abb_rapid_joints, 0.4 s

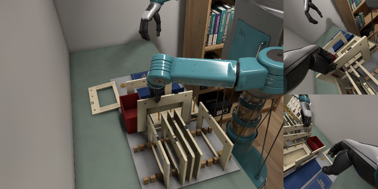R joints 90 64 -77 117 81 -63 39, 467 -211 306, -7 18 -98, 94 35 0, 45, tips 15 17 124, 24 77 125, 6 77 126. L joints 89 25 -89 57 120 -70 -66, 562 112 216, 0 0 -100, 2 100 0, 3, tips 15 -42 124, 23 -60 125, 7 -59 124. Torso joints 399. Base. Camera 756 698 748, -18 -75 -64, -96 28 -5
T_ROB_R: MoveAbsJ [90.3,63.9,-76.6,117.2,80.5,-63.5,38.8], vmax, fine, tool0;
T_ROB_R: g_MoveTo 45.1;
T_ROB_R: Set_thumb [15.2,16.7,124.5];
T_ROB_R: Set_index [23.6,76.9,125.4];
T_ROB_R: Set_middle [6.4,76.7,125.9];
T_ROB_L: MoveAbsJ [89.1,24.6,-88.5,56.6,120.2,-69.8,-65.9], vmax, fine, tool0;
T_ROB_L: g_MoveTo 2.9;
T_ROB_L: Set_thumb [15.5,-41.7,123.6];
T_ROB_L: Set_index [23.2,-60.1,125.0];
T_ROB_L: Set_middle [6.7,-59.2,124.5];
Set_torso [398.6];
Set_base [0.0,0.0,0.0];

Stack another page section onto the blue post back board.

T_ROB_R: MoveAbsJ [85.1,65.8,-76.3,121.4,81.2,-52.9,53.3], vmax, fine, tool0;
T_ROB_R: g_MoveTo 45.3;
T_ROB_R: Set_thumb [15.4,16.4,124.5];
T_ROB_R: Set_middle [6.4,76.4,125.9];
T_ROB_L: MoveAbsJ [97.0,24.3,-86.7,56.2,122.1,-76.8,-61.2], vmax, fine, tool0;
T_ROB_L: g_MoveTo 0.0;
T_ROB_L: Set_thumb [17.3,-56.5,117.4];
T_ROB_L: Set_index [22.0,-52.1,122.3];
T_ROB_L: Set_middle [5.7,-51.7,120.9];
